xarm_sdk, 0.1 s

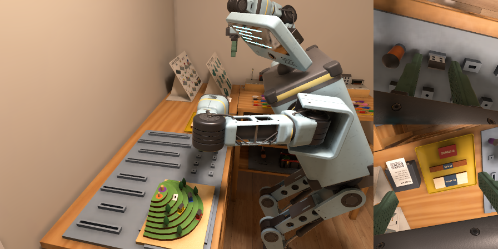R 352 -251 395, 0 0 -100, 0 100 0, 110. L 387 80 44, 0 0 -100, 1 100 0, 37. Base. Camera 288 1016 635, 21 -86 -46, -97 -23 -2
right.set_servo_cartesian([351.7, -250.9, 395.0, 180.0, 0.0, 180.0])
right.set_gripper_position(850)
left.set_servo_cartesian([387.3, 80.0, 44.3, 179.9, 0.0, 179.7])
left.set_gripper_position(287)
base.move(0.0, 0.0, 0.0)

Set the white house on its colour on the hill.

right.set_servo_cartesian([351.6, -251.1, 395.0, 180.0, 0.0, 180.0])
left.set_servo_cartesian([387.1, 80.2, 44.5, 180.3, 0.3, 179.7])
left.set_gripper_position(140)
base.move(0.1, 0.1, 0.0)
